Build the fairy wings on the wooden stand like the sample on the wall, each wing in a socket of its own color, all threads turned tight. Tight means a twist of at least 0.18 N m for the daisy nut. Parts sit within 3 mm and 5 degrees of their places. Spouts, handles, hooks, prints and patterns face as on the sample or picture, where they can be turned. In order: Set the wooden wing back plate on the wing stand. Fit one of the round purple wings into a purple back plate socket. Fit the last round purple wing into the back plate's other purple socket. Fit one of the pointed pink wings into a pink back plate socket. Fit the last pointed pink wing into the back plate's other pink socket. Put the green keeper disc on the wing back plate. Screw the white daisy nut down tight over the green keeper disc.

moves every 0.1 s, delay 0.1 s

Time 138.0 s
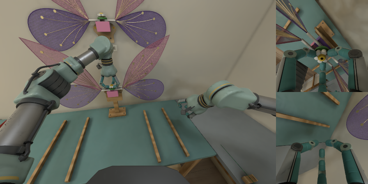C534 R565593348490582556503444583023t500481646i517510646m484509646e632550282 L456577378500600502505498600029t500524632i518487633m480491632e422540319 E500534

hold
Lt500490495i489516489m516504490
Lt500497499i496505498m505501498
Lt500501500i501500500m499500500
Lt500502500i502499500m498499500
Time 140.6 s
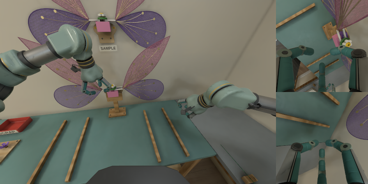C534 R565593348490582556503444583023t500481646i517510646m484509646e632550282 L448565349503597525473477594047t500531632i527484633m472484633e389531300 E500534

L470500467507488497500
L480500477504492498500
L489499487502495499500
hold
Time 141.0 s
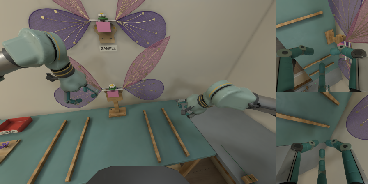C534 R565593349490582556503444583023t500481646i517510646m484509646e633550282 L437565337502594534458470586047t500531632i527484633m472484633e376532286 E500534

hold
hold
hold
hold
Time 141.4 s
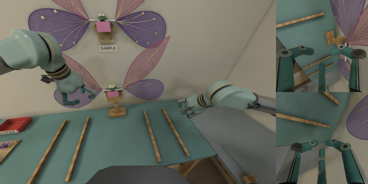C534 R565593349490582556503444583023t500481646i517510646m484509646e632550282 L436565336502594534456470585047t500531632i527484633m472484633e375532286 E500534

hold
hold
hold
hold
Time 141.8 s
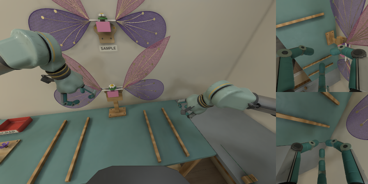C534 R565593349490582556503444583023t500481646i517510646m484509646e632550282 L436565336502594534457470585047t500531632i527484633m472484633e375532286 E500534

L500499499
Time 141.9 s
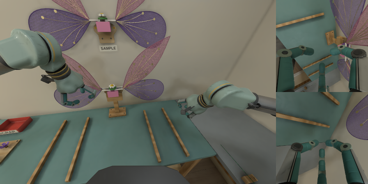C534 R565593349490582556503444583023t500481646i517510646m484509646e632550282 L436565336502594534457470585047t500531632i527484633m472484633e375532286 E500534

done
